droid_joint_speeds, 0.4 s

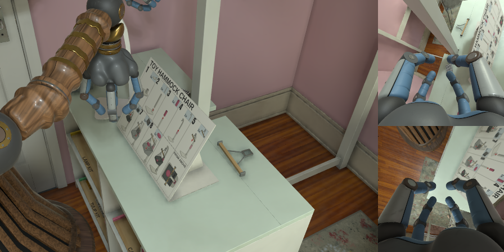R joints 47 48 -106 123 47 -101 68, 450 -56 352, -1 0 -100, 99 16 -1, 43, tips 0 -31 178, 31 0 179, 0 31 179, -31 0 179. L joints -24 -22 59 132 47 -79 70, 508 444 439, 71 -17 -69, -10 -98 14, 49, tips 0 34 178, 34 0 179, 0 -34 179, -34 0 178. Torso joints 674. Base. Camera 645 -913 1038, 1 76 -65, 100 3 5

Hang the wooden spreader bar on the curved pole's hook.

[0.03, 0.01, -0.01, -0.01, 0.01, 0.02, -0.03, 0.78, 0.000, 0.000, 0.000, 0.000, 0.000, 0.000, 0.000, 0.000, 0.000, 0.000, 0.000, 0.000, -0.01, 0.01, -0.02, 0.01, -0.04, 0.00, 0.03, 0.75, 0.000, 0.000, 0.000, 0.000, 0.000, 0.000, 0.000, 0.000, 0.000, 0.000, 0.000, 0.000, 0.000, 0.043, -0.080, -0.002]
